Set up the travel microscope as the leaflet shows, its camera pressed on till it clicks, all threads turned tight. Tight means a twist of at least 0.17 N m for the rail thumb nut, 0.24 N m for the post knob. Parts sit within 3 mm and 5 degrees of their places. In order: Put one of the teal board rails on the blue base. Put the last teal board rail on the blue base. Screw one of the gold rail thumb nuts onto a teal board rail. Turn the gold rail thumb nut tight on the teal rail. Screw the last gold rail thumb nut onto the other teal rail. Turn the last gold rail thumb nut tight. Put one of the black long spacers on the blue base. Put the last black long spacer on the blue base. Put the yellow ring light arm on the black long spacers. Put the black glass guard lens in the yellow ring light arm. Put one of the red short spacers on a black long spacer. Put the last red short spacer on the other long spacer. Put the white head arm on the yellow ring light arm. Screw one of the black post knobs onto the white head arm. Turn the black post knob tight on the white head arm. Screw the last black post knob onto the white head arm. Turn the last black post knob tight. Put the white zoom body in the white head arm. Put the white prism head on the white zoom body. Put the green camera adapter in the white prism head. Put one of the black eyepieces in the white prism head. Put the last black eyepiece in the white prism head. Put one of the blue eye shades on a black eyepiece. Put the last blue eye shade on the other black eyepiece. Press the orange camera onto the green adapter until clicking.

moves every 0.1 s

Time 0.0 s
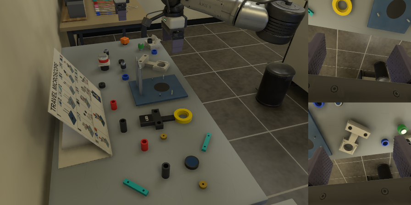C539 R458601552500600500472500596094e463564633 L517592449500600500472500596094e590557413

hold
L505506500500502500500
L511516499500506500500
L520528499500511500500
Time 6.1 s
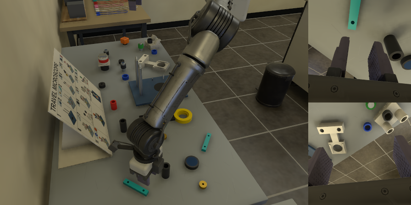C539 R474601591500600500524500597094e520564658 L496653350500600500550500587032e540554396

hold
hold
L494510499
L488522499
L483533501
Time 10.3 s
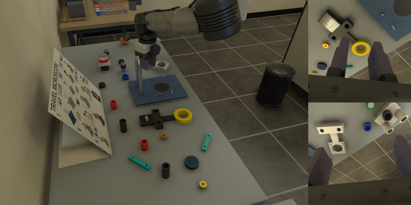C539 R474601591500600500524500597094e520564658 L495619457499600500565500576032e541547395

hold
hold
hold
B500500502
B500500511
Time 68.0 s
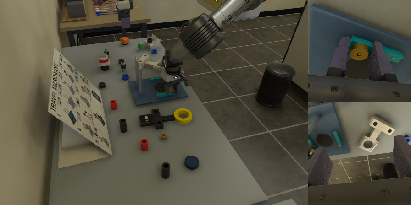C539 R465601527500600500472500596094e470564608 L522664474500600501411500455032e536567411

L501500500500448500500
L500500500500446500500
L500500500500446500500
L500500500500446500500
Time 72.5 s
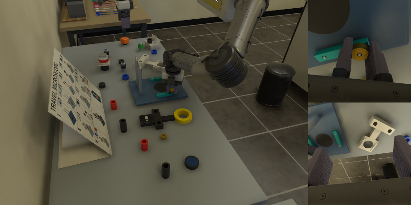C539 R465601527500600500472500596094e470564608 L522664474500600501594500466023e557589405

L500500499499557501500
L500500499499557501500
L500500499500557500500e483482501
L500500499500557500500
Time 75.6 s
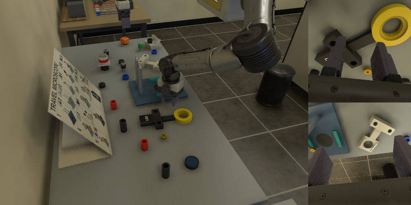C539 R465601527500600500472500596094e470564608 L517654442500600501585500448041e571568393

L494510464499462500500
L495510464499462500500
L494509464500462500500
L494509464500462500500
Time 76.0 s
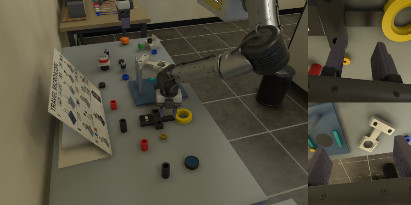C539 R465601527500600500472500596094e470564608 L515658425500600500600500508041e576569392

L494509464500462500500e504499499
L494509466500464500500
L495508469499468500500
L496507475499474500500
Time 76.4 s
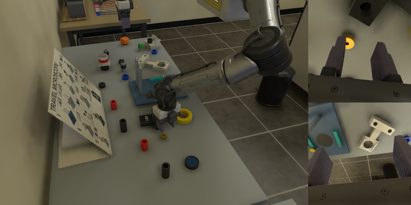C539 R465601527500600500472500596094e470564608 L513662410500600500582500557041e577570392

L497505481500480500500
L498503488500488500500
L499501495500495500500
hold
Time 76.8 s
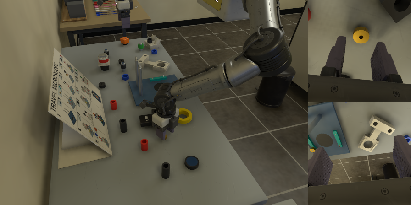C539 R465601527500600500472500596094e470564608 L512664405500600500569500572041e577570392

hold
hold
L498507503
L496515505
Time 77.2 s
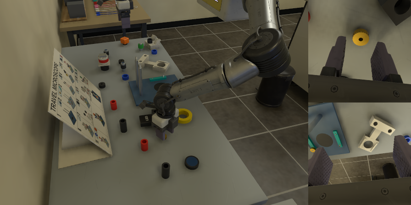C539 R465601527500600500472500596094e470564608 L511665405500600500569500572041e577571392

L496519505
L498516502
L499509500
L500503500
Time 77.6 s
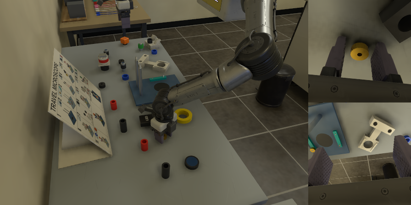C539 R465601527500600500472500596094e470564608 L510671406500600500569500572041e574574394

hold
hold
L500500500500500500479
hold
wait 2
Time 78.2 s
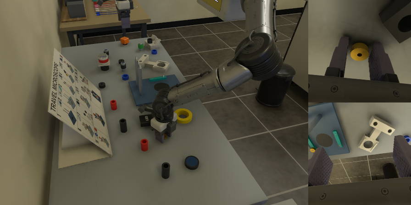C539 R465601527500600500472500596094e470564608 L510671406500600500569500572029e574575394

hold
hold
hold
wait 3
L500489500500499500500
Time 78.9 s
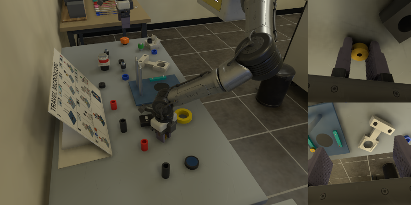C539 R465601527500600500472500596094e470564608 L510671406500600500569500572024e574575394

L500476500500496500500
L500467503500485500500
L501466510500474500500e508485495
L501474524500467500500
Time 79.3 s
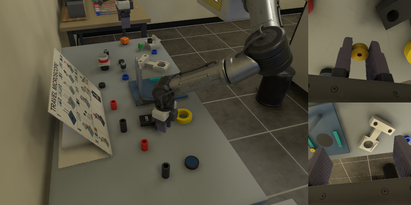C539 R465601527500600500472500596094e470564608 L511657409500600500548500588024e578569391

L501485536500465500500
L501495545500464500500
L501498549500463500500
L502500550501463500500
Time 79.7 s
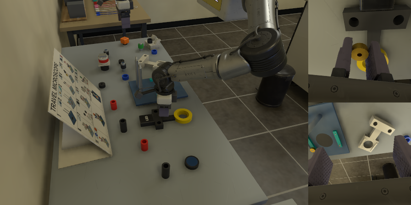C539 R465601527500600500472500596094e470564608 L511655428500600499498501600024e575571392

L502500550501463500500e482513508
L502501550500463500500e479513509
L501500550500463500500
L502500550501463500500
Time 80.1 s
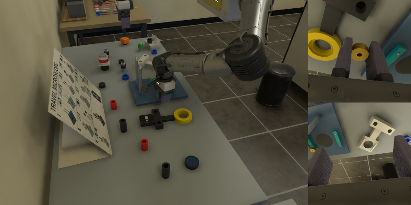C539 R465601527500600500472500596094e470564608 L511655446500600499453500588024e567577396

L502500550501463500500
L502500550500464500500
L501500550500464500500
L501500550500464500500e475524524
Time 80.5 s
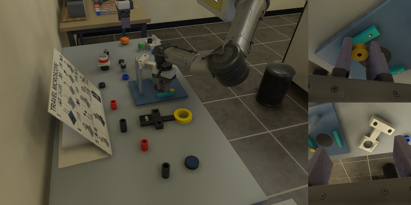C539 R465601527500600500472500596094e470564608 L512655470500600500412500547024e558587404

L502500550501463500500e476525527
L502500550501463500500e478528530
L502500549500464500500e481530532
L502500546500467500500e487534535
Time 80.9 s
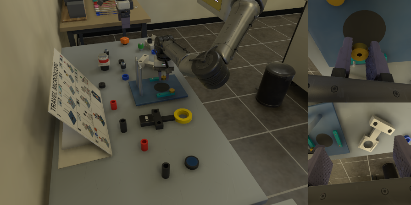C539 R465601527500600500472500596094e470564608 L512655491500600500400500497024e548598416

L501500543500469500500e504549541
L501502537500473500500e526565550
L502504530500478500500e538567556
L502507520500485500500e533548545
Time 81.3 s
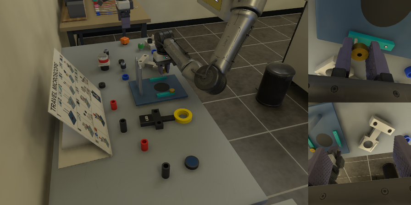C539 R465601527500600500472500596094e470564608 L513656506501600501408501462024e555622436

L501509511500490501500e520526528
L499507503e510510513
L500503500
L500500500500500500500
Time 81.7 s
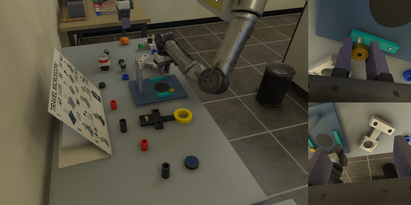C539 R465601527500600500472500596094e470564608 L513658507499600500410500456024e561629443

hold
hold
L500503500
L500507500
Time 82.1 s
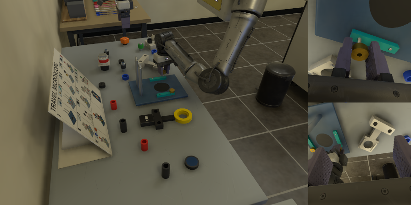C539 R465601527500600500472500596094e470564608 L513659507500600500410500456024e561629443

L501509500
L500508500
L500507500
L500507500
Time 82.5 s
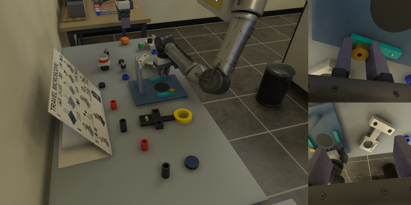C539 R465601527500600500472500596094e470564608 L513662507500600500410500456024e562630444

L500505500
hold
hold
L500501500499521500500
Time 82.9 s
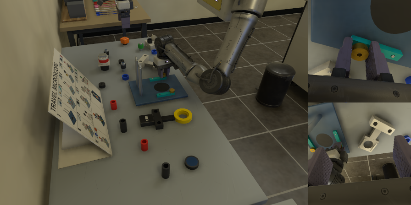C539 R465601527500600500472500596094e470564608 L513663507500600500410500456024e563630444

L500501500499543500500e480484484
L500501500500553500500
L500501500500554499500
L500501500500554500500e478479486
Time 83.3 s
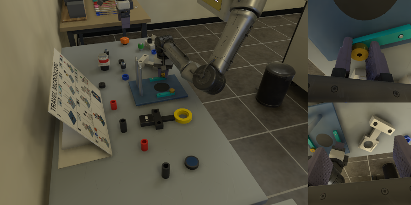C539 R465601527500600500472500596094e470564608 L513663507500600500405500532024e555623437

L500501500500554500500
L500501500500554500500
L500501500500554500500
L500501500499554500500e479478493
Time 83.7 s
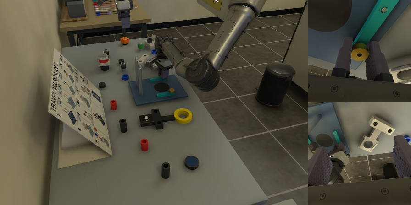C539 R465601527500600500472500596094e470564608 L513663507500600500455500589024e546614433

L500501500499554500500
L500501500500554500500
L501500500500553500500
L501500500499553500500e481478499
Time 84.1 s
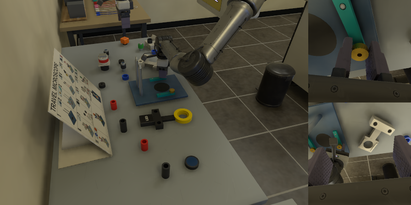C539 R465601527500600500472500596094e470564608 L513663508500600500531500595024e539606431

L501500500499554500500
L501500500500554500500
L501500500500554500500
L501500500500554500500e481478503
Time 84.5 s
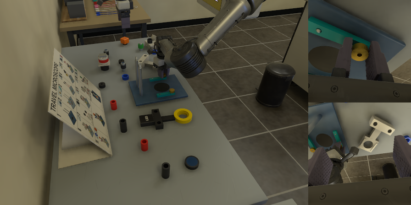C539 R465601527500600500472500596094e470564608 L513663508500600500589500545024e531597430

L501500500499553500500
L501500500499553500500
L501500500500554500500
L501500500500554500500
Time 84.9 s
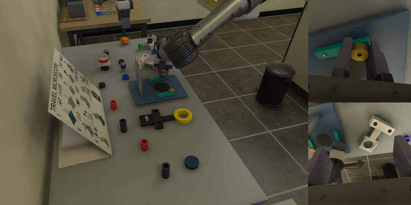C539 R465601527500600500472500596094e470564608 L513663508500600500598500480024e524588432

L501500500500554500500e483476509
L501500500500554500500
L501500500500553500500
L501500500500553500500
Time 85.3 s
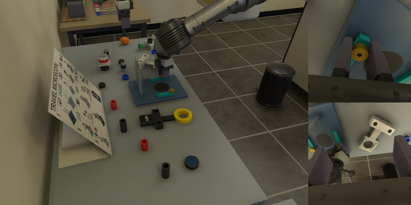C539 R465601527500600500472500596094e470564608 L513663508500600500547500412024e518578436

L501500500499554500500
L501500500499554500500e490484510
L501500500500553500500e496492503
L501500500500554500500e499498501
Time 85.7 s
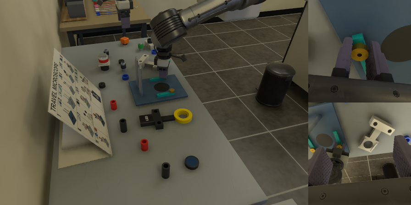C539 R465601527500600500472500596094e470564608 L513663507500600500472500404024e514572439

L501500500500551500500e499498501
L501500500500532500500
L501500500500512500500
hold
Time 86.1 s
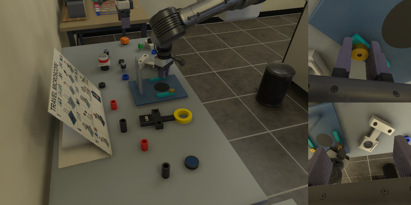C539 R465601527500600500472500596094e470564608 L513663507500600500437500422024e513571440

hold
L501500500500500500510
L501500500500500500508
hold
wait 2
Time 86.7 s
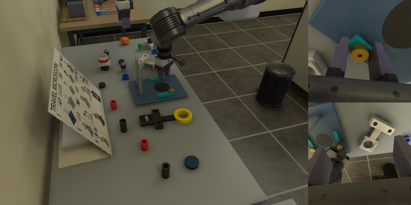C539 R465601527500600500472500596094e470564608 L513663507500600500437500422033e513571440

hold
L499499500500496500500
L499500500500477500500
L500500500500456500500
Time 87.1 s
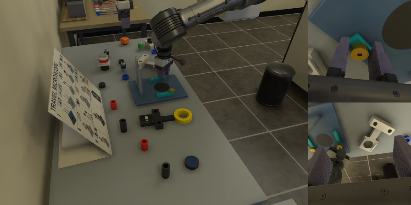C539 R465601527500600500472500596094e470564608 L513663507500600500448500415032e514572439

L500500500500444500500
L500500500500443500500
L500501500500443500500
L500501500500443500500
